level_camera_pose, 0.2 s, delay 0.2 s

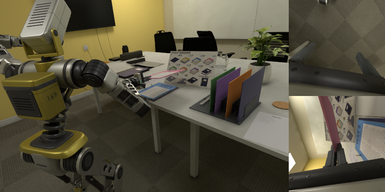R -3 385 1188, 73 6 68, 8 98 -17, 4. L -615 273 1128, 0 100 0, -95 0 31, 110. Base. Camera 548, -4 40 91, 99 10 0
R499596547573506568508598483004 L346568532500600500405500531110 B500500500

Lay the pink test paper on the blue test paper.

R487611559572506569497600495000
